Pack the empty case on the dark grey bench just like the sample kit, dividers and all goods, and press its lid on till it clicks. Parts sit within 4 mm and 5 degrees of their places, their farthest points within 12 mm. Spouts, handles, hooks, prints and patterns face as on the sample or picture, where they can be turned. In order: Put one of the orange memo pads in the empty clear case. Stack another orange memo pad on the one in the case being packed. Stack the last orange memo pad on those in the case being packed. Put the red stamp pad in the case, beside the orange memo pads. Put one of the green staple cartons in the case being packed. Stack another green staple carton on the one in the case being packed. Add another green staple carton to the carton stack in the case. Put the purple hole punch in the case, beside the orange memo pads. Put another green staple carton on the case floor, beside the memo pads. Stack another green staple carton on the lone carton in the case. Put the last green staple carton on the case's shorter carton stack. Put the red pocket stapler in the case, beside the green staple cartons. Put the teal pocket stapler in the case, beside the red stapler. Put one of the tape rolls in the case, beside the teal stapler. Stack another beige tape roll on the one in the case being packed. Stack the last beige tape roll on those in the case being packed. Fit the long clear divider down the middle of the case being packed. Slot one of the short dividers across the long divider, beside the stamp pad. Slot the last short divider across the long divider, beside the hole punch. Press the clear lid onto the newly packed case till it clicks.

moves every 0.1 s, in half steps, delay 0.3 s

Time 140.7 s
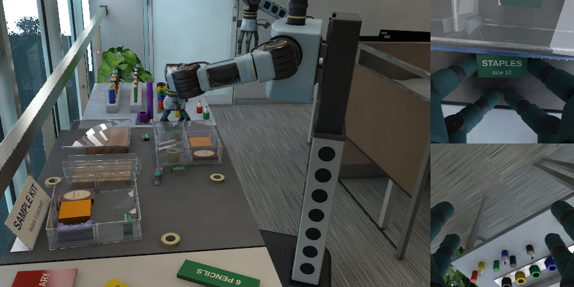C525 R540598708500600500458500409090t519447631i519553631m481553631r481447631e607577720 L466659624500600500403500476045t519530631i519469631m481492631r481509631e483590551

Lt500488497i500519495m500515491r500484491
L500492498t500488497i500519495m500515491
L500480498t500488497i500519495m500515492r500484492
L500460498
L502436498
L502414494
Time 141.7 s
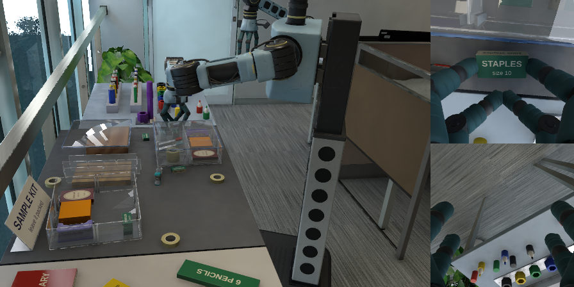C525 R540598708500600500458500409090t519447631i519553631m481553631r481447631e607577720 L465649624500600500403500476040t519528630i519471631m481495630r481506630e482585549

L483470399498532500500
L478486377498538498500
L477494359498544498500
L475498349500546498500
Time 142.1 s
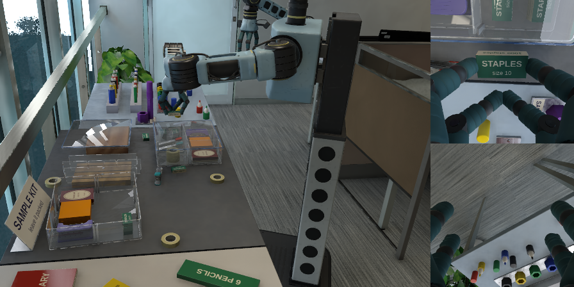C525 R540598708500600500458500409090t519447631i519553631m481553631r481447631e607577720 L464638617499600500401500484040t519528630i519471631m481495630r481506630e481581539

L474500343500548500500
L474500339500550500500
L474500339498550500500
L474500339498550500500
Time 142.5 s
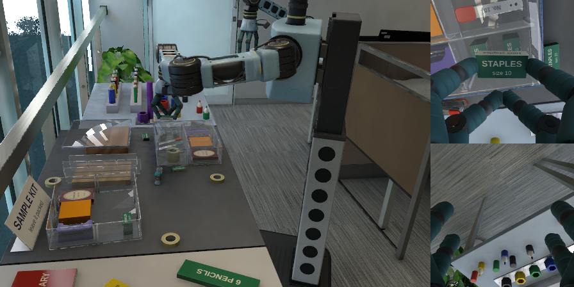C525 R540598708500600500458500409090t519447631i519553631m481553631r481447631e607577720 L460637595500600500400500507040t519528630i519471631m481495630r481506630e485579520

L472500338498550500500
L472500338498550500500
L472500338498550500500
L474500341498552500500
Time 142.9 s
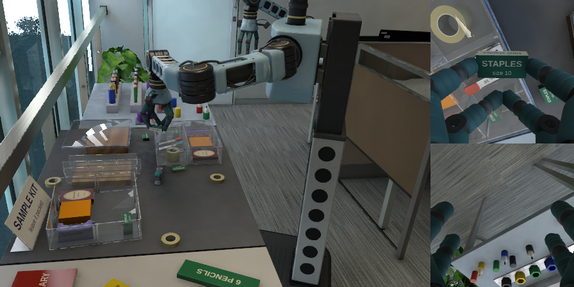C525 R540598708500600500458500409090t519447631i519553631m481553631r481447631e607577720 L455637570500600501406500534040t519528630i519471631m481495630r481506630e495578502

L474498341498552500500
L474498341498552500500
L474498341500550500500
L474498341500550500500
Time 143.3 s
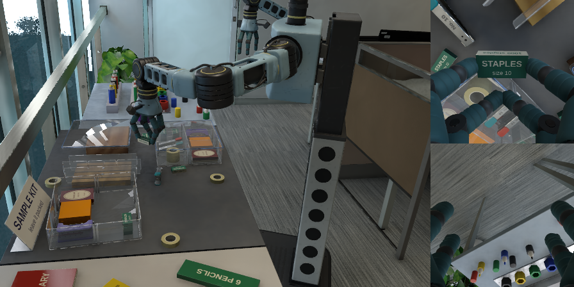C525 R540598708500600500458500409090t519447631i519553631m481553631r481447631e607577720 L450637545500600500419500558040t519528630i519471631m481495630r481506630e506576490

L474498341500550502500
L474498341498550502500
L474498343498550502500
L475500353498548502500
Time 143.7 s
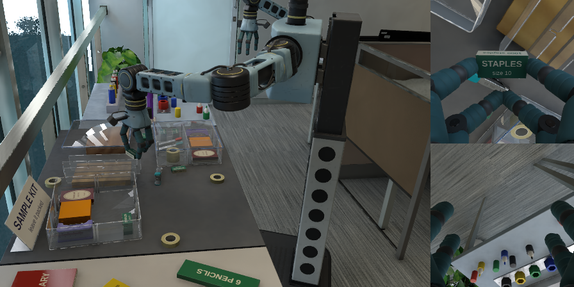C525 R540598708500600500458500409090t519447631i519553631m481553631r481447631e607577720 L446637520501600501438500578040t519528630i519471631m481495630r481506630e514574485

L479502367498544502500
L483516389498536502500
L486536413498528500500
L491550439498520500500
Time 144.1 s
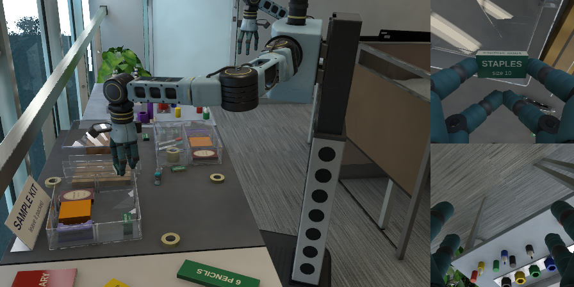C525 R540598707500600500458500409090t519447631i519553631m481553631r481447631e607577720 L441637496500600501460499592040t519528630i519471631m481495630r481506630e516574483

L494552466
L497542486
hold
hold
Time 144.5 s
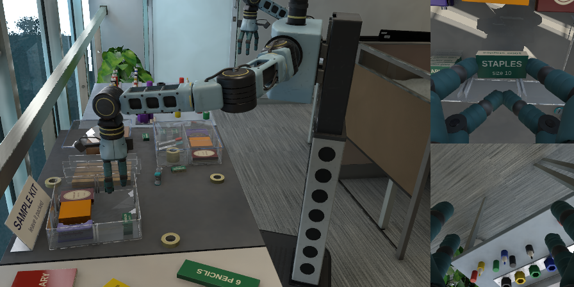C525 R540598707500600500458500409090t519447631i519553631m481553631r481447631e607576720 L439642482501600501475500597040t519528630i519471631m481495630r481506630e514575485

hold
hold
hold
hold
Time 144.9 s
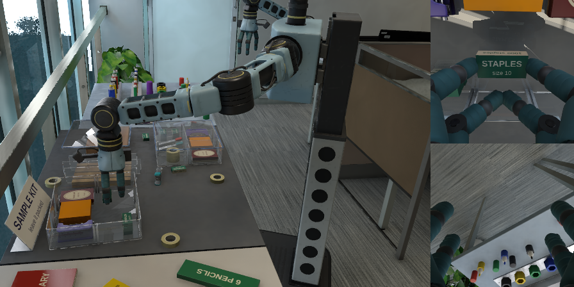C525 R540598707500600500458500409090t519447631i519553631m481553631r481447631e607576720 L438646481500600500476500597040t519528630i519471631m481495630r481506630e513576485

L502498502
L502498504
hold
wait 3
L502506500
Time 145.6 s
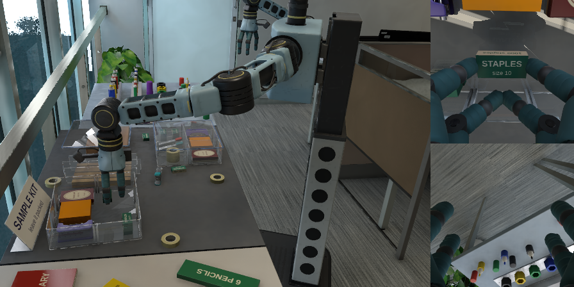C525 R540598707500600500458500409090t519447631i519553631m481553631r481447631e607576720 L438646481500600500476500597040t519528630i519471631m481495630r481506630e513576485

L502516500
L504534500
L504548500500502502500
L504552500
L502548500
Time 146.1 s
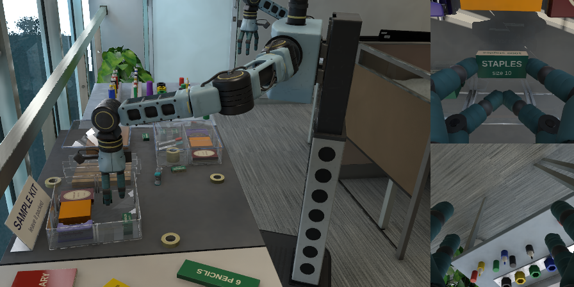C525 R540598707500600500458500409090t519447631i519553631m481553631r481447631e607576720 L438649481500600500476500597040t519528630i519471631m481495630r481506630e513577485

L502536500
L502526500
L502514500
hold
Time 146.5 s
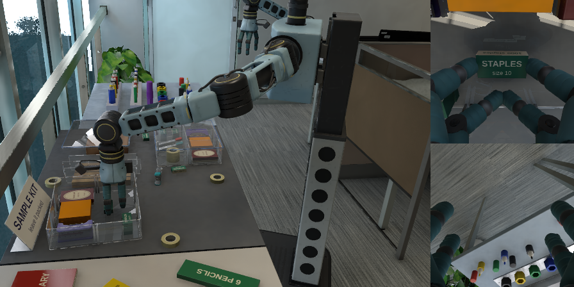C525 R540598707500600500458500409090t519447631i519553631m481553631r481447631e607576720 L439657481500600500477500597040t519528630i519471631m481495630r481506630e512579486

hold
hold
hold
Lt500494499i500510498m500507496r500492496
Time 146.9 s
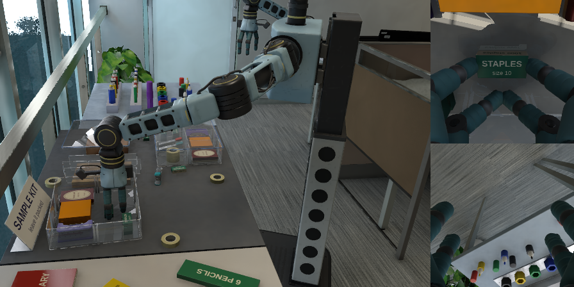C525 R540598707500600500458500409090t519447631i519553631m481553631r481447631e607576720 L439659481500600500477500597041t519528630i519471631m481494630r481506630e511580487

Lt500501500i500501500m500501500r500501500
Lt500502500i500498500m500498500r500502500
Lt500504500i500496500m500496500r500504500
Lt500510500i500490500m500484500r500515500
Lt500511501i500489500m500475501r500524501
Lt500505501i500495500m500478501
Lt500497500i500503500m500485500r500514500
Lt500494500i500506500
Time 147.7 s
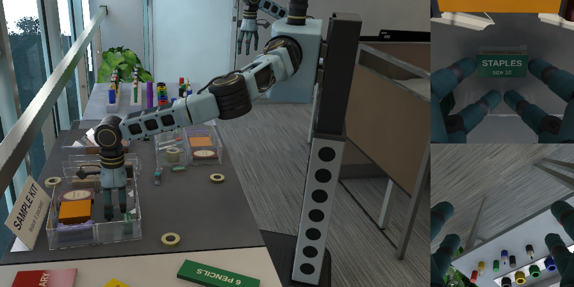C525 R540598707500600500458500409090t519447631i519553631m481553631r481447631e607576720 L439659481500600500477500597054t519535630i519465631m481486630r481515631e511580487

hold
L502492500
L502482500i500501500r500501500
L502460500
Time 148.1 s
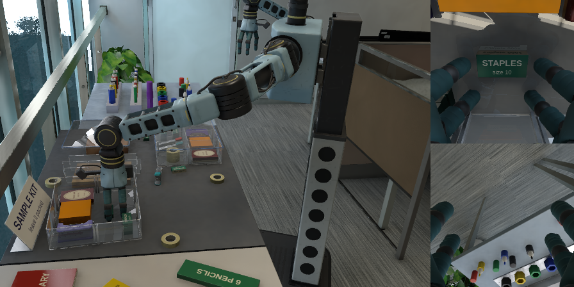C525 R540598707500600500458500409090t519447631i519553631m481553631r481447631e607576720 L439659481500600500477500597054t519535631i519465631m481468631r481532631e511580487

L502436500
L502420500
L502416504
L503430512
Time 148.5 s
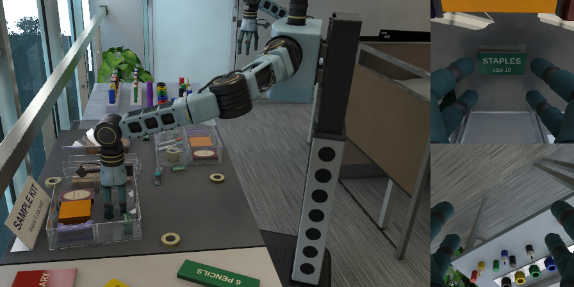C525 R539598707500600500458500409090t519447631i519553631m481553631r481447631e607576720 L439655481500600500477500597051t519534631i519466631m481467631r481533631e513578486

L503450530
L501470556
L500484584
L498492614
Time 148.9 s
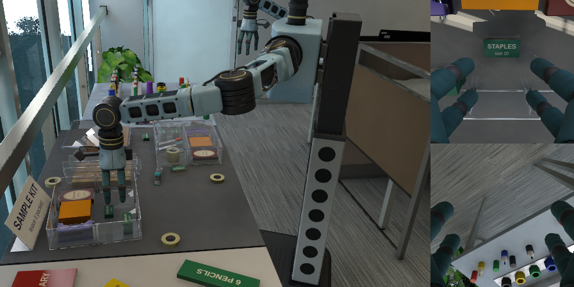C525 R540598707500600500458500409090t519447631i519553631m481553631r481447631e607576720 L439643482499600500477500597051t519534631i519466631m481467631r481533631e515575484

L497496640
L498498656
L498500666
L498500668e446510539
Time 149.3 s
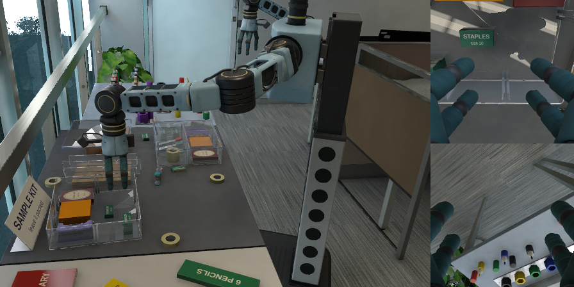C525 R540598707500600500458500409090t519447631i519553631m481553631r481447631e607576720 L438641496500600499477500597051t519534631i519466631m481467631r481533631e513576485

L498498668
L498498668
L500498668
L498498668
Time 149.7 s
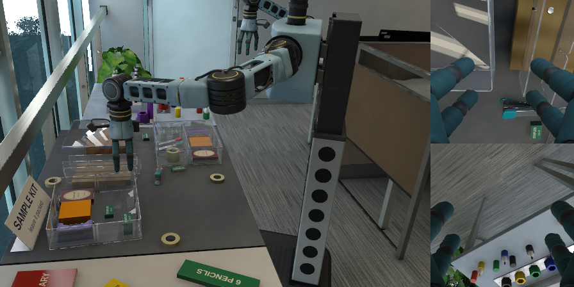C525 R540598708500600500458500409090t519447631i519553631m481553631r481447631e607576720 L438641521500600499477501597051t519534631i519466631m481467631r481533631e506577491

L498498668502502500500
L498498668
L498498668
L500500668
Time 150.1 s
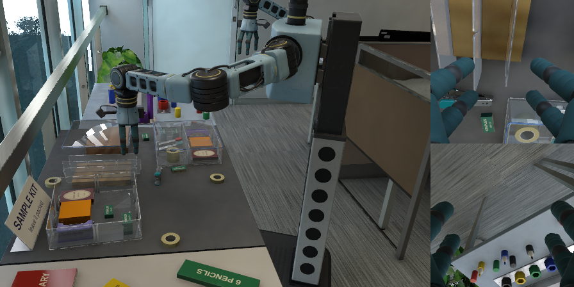C525 R540598708500600500458500409090t519447631i519553631m481553631r481447631e607577720 L437641548500600499477501597051t519534631i519466631m481467631r481533631e495580502

L500500666
L498500656
L499498640
L500508616
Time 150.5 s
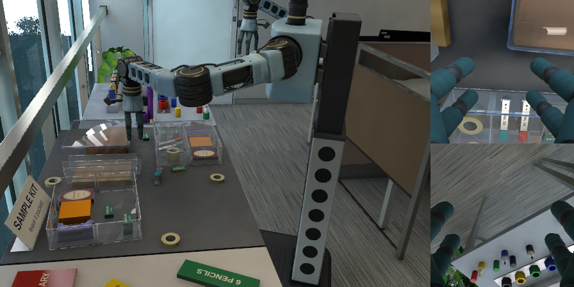C525 R540598708500600500458500409090t519447631i519553631m481553631r481447631e607577720 L436641575500600499477501597051t519534631i519466631m481467631r481533631e485583519

L500524590
L501536562
L500542536
L501534516
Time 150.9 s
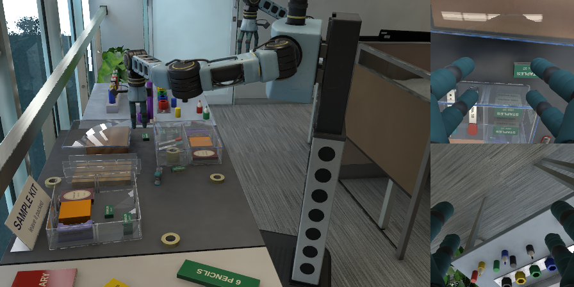C525 R540598708500600500458500409090t519447631i519553631m481553631r481447631e607577720 L436641597500600499477501597051t519534631i519466631m481467631r481533631e481584537

hold
L502510500
hold
hold
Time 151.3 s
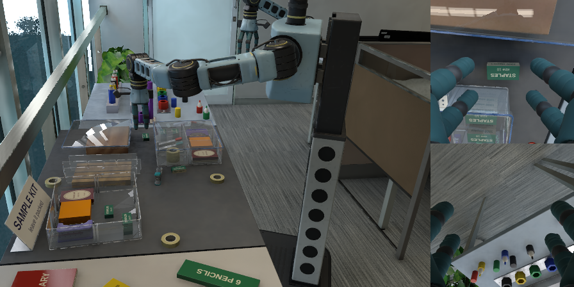C525 R540598708500600500458500409090t519447631i519553631m481553631r481447631e607577720 L436647603500600500477500597051t519534631i519466631m481467631r481533631e482586542

hold
hold
hold
L502498496
L502498494
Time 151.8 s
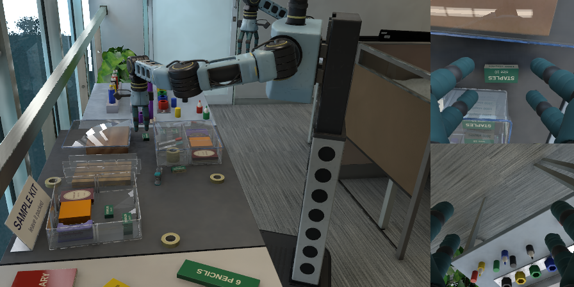C525 R540598708500600500458500409090t519447631i519553631m481553631r481447631e607577720 L436648603500600500478500597051t519534631i519466631m481467631r481533631e482586542

hold
hold
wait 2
L500512498t500502500i500498500m500498500r500502500
L498526498
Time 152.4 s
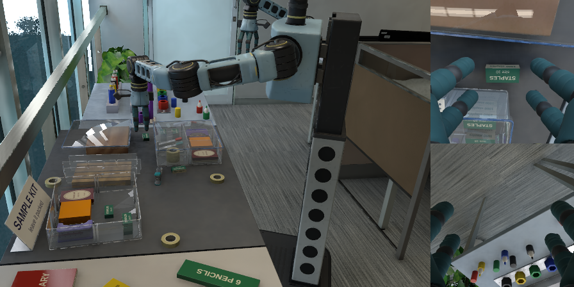C525 R540598708500600500458500409090t519447631i519553631m481553631r481447631e607577720 L436648603500600500478500597051t519534631i519466631m481467631r481533631e482586541

L498546498
L498558498
L500554498
L500542496
L502524496
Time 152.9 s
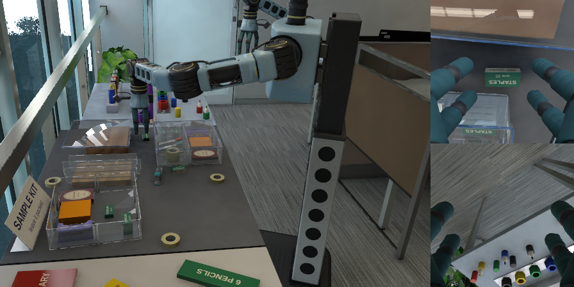C525 R540598708500600500458500409090t519447631i519553631m481553631r481447631e607577720 L436653603500600500477500597055t519535631i519465631m481465631r481535631e482588543

hold
L502504498
hold
hold
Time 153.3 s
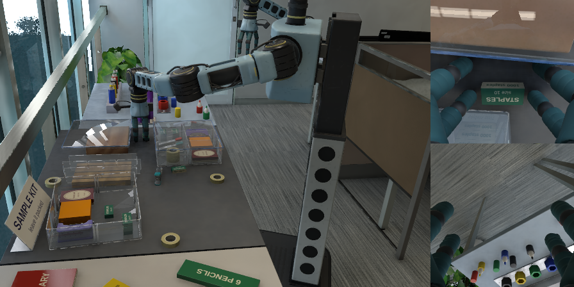C525 R540598708500600500458500409090t519447631i519553631m481553631r481447631e607577720 L436659603500600500477500597055t519536631i519465631m481465631r481535631e483591544

Lt500495500i500505500m500505500r500495500
hold
Lt500495500i500505500r500495500
Lt500495500i500505500m500505500r500495500
Lt500495500i500505500m500505500r500495500
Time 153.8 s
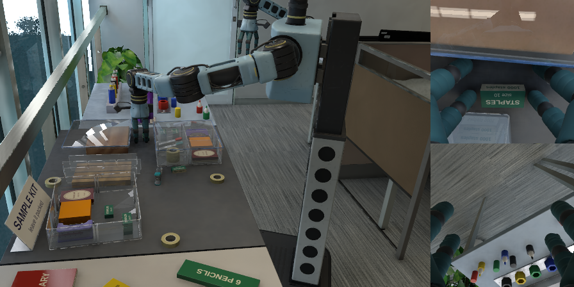C525 R540598708500600500458500409090t519447631i519553631m481553631r481447631e607577720 L436660603500600500477500597051t519533631i519466631m481467631r481533631e483591544

Lt500495500i500505500m500500501r500499500
Lt500495500i500505500m500499500
Lt500495500i500505500
Lt500495500i500505500
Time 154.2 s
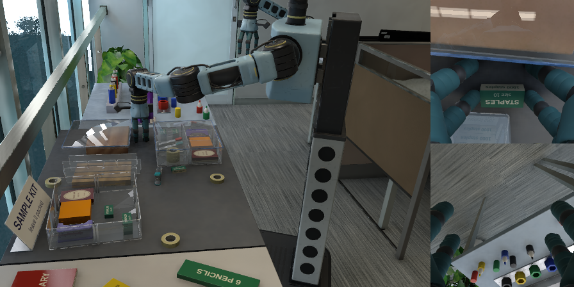C525 R540598708500600500458500409090t519447631i519553631m481553631r481447631e607577720 L436660603500600500477500597040t519527631i519472631m481470631r481530631e483591544

Lt500495500i500505500
Lt500495500i500505500
Lt500495500i500505500
Lt500495500i500505500
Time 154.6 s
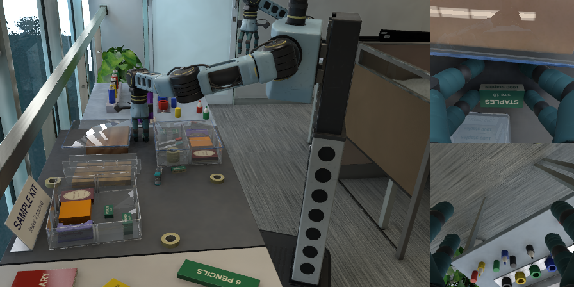C525 R540598708500600500458500409090t519447631i519553631m481553631r481447631e607577720 L436660603500600500477500597028t519521631i519477631m481469631r481530631e483591544

Lt500495500i500505500
Lt500495500i500506500
Lt500495500i500506500
Lt500495500i500506500
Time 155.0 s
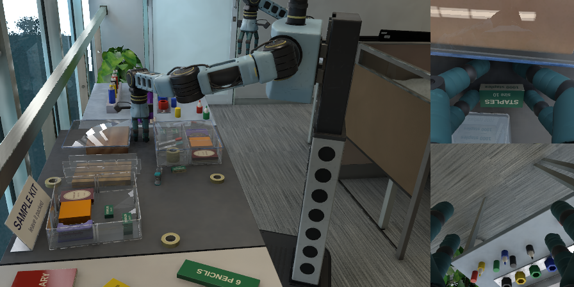C525 R540598708500600500458500409090t519447631i519553631m481553631r481447631e607577720 L436660603500600500477500597017t519516631i519482631m481469631r481530631e483591544

Lt500495500i500506500
Lt500495500i500506500
Lt500495500i500506500
Li500506500
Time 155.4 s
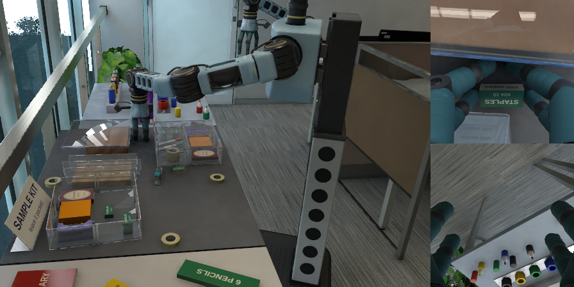C525 R540598708500600500458500409090t519447631i519553631m481553631r481447631e607577720 L436659603500600500477500597005t519510631i519488631m481469631r481530631e483591544

Lt500496498i500507497m500507499r500492499
Lt500493496i500513493m500514497r500485497
Lt500490494i500517490m500520495r500480495
Lt500490494m500519495
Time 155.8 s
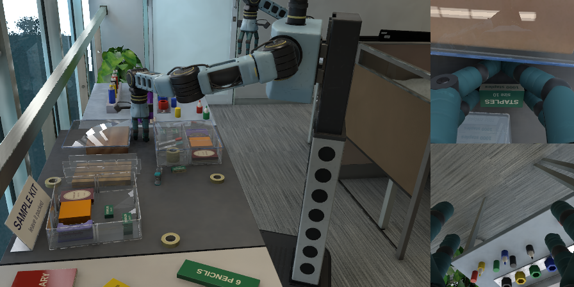C525 R540598708500600500458500409090t519447631i519553631m481553631r481447631e607577720 L436659603500600500477500597000t519505632i519492632m481469631r481530631e483591544

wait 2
Lt500493497i500512494m500514497r500486497
Lt500500499i500502499m500504500r500496499
Li500501499
Lt500500499m500504499r500496499
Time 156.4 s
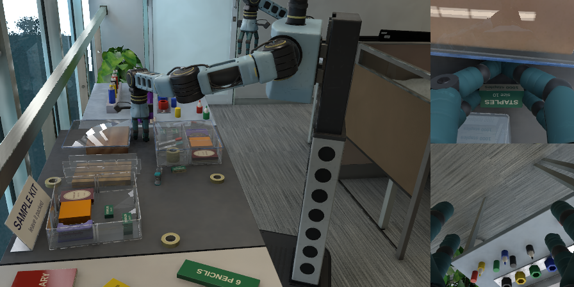C525 R540598708500600500458500409090t519447631i519553631m481553631r481447631e607577720 L436660603500600500477500597000t519505630i519494631m481471631r481528631e483591544

hold
Lt500499500
hold
hold
hold
Lt500498499
hold
Li500503498
hold
Lt500498500i500503499
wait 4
Lt500498499i500504498
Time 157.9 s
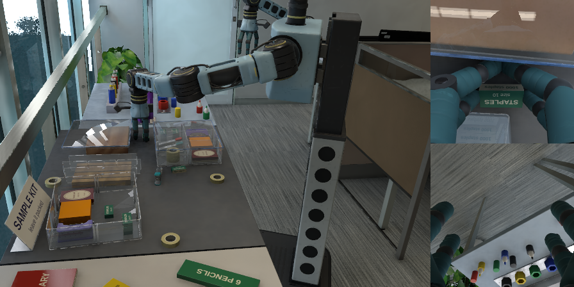C525 R540598708500600500458500409090t519447631i519553631m481553631r481447631e607577720 L436660603500600500477500597000t519506630i519493631m481470631r481528631e483591544

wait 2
Li500504499
hold
L502498498
L502488498
L502474498
L500450498
L500430496i500503498
L500416492500496500500
L503416484500490500500
